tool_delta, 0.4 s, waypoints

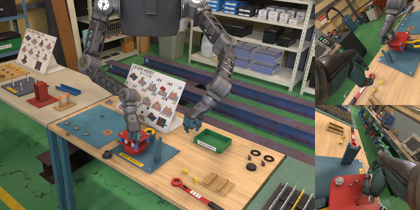R -86 860 1266, 0 100 0, 23 0 -97, 12, tips 17 28 107, 18 65 109, 7 45 63, -10 43 55. L 167 732 1178, 0 100 1, 93 -1 37, 17, tips 15 -25 125, 15 -70 125, 6 -43 74, -10 -40 66. Base. Camera 947, 1 46 89, 100 -2 0

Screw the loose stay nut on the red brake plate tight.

R501502499500500418501t500500499i499502499m500498507r500499505 L499500500t500500500i500501500m500500500r500500500 B500500500
